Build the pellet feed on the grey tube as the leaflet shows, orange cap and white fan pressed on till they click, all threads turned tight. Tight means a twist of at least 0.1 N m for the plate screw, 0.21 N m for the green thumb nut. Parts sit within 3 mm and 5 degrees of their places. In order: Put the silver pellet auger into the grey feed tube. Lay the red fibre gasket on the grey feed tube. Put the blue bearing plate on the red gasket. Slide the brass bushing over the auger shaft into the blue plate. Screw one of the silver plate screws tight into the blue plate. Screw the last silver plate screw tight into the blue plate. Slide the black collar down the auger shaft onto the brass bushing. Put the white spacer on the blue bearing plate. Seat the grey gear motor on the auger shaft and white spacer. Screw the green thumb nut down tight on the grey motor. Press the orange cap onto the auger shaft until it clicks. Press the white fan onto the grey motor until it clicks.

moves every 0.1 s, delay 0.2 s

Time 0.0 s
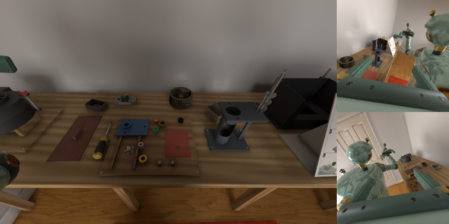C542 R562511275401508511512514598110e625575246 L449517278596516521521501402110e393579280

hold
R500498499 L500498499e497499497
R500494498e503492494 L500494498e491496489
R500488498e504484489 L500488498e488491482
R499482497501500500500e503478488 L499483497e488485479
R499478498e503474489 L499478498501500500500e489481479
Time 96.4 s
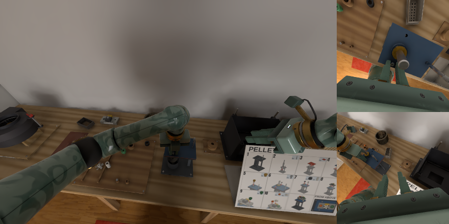C542 R569591317460577550578500563027e638549234 L505628324500600500598500518015e438587299

L500499500500442500500
L499500500500442501500
L499499500500442500500e498493504
L500499499500442500500
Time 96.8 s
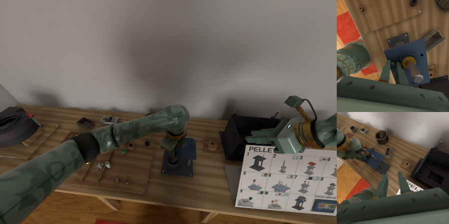C542 R569591317460577550578500563027e638549234 L505628324500600500551500586015e437583301

L500500499500443500500
L500500500501443500500e498494503
L499500500501442500500
L499499500500442500500
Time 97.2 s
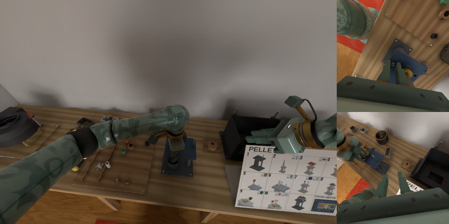C542 R569591317460577550578500563027e638549234 L504628324500600500468500595015e436580303

L499499500500442500500e499493504
L500500499500442500500
L500500499500443500500
L500500500500442500500e499493503
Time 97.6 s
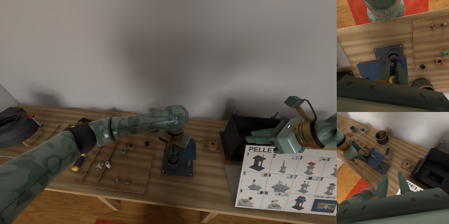C542 R569591317460577550578500563027e638549234 L504628324500600500408500538015e435577305

L500500500500442500500
L500500499500446500500
L499500499500466500500
L500500500500488500500
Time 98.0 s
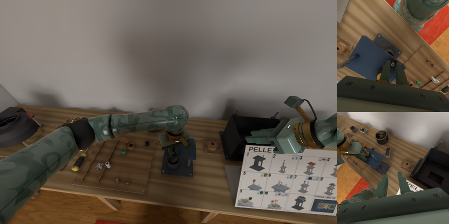C542 R569591317460577550578500563027e638549234 L505628324500600500410500456015e435574306

hold
hold
L500499499501500500492
hold
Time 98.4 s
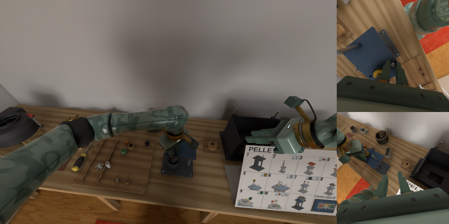C542 R569591317460577550578500563027e638549234 L505628324500600500421500439015e434573307

L499500499500500500500
hold
L499500499500504500497
L499500499500524500497e501506498
L499500499499546500497
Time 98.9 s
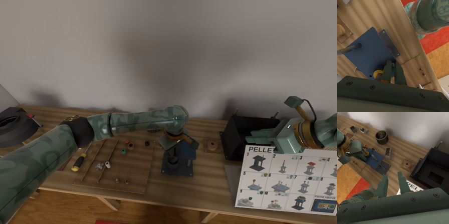C542 R569591317460577550578500563027e637549234 L504628324500600500421500438010e434573307

L499500499499556500497
L499500499499559500500e502509496
L499500499500559500500
L499500499500559500497
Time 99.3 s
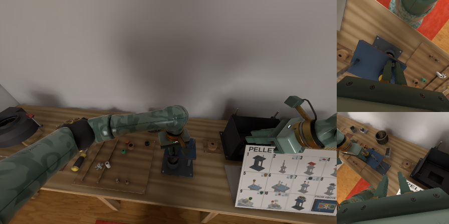C542 R569591317460577550578500563027e637549234 L504628324500600500401500489010e434575306

L499500499499558500500e503508496
L499500499499558500497
L499500500500558500500
L499499500500559500500e503507495
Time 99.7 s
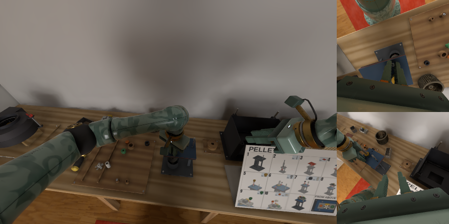C542 R569591317460577550578500563027e638549234 L504628324500600500427500568010e435578304

L499499500500559500500
L499499500500559500497
L499499500500558500497e503507496
L499499500500558500497
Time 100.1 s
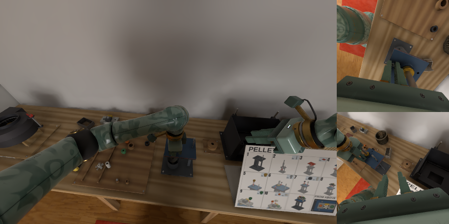C542 R569591317460577550578500563027e637549234 L504629324500600500505500600010e436582302

L499499500500558500500
L499499500500558500497e504508495
L500499500500558500497
L500499500500558500500
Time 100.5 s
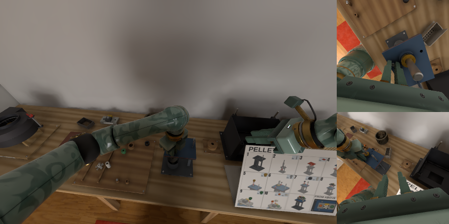C542 R569591317460577550578500563027e638549234 L504629324500600500579500562010e437584301

L500499500500558500497
L500499500500558500497e503508495
L500499500500558500497
L500499500500558500497
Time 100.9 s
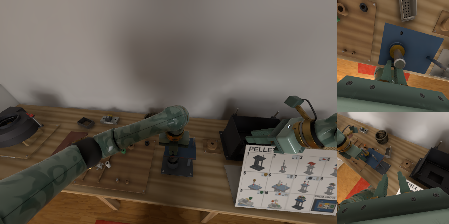C542 R569591317460577550578500563027e638549234 L504629324499600500598501481010e438587299

L500499500500558499497e504507494
L500499500500558499497
L500499500500558500500
L501499500500554500500e505506495
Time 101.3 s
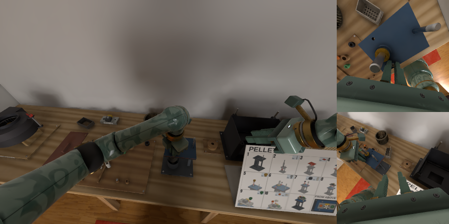C542 R569591317460577550578500563027e638549234 L504628324500600500550501413010e440590296

L501499500500534500500
L501499500500513500500
L500499500500503500497
hold
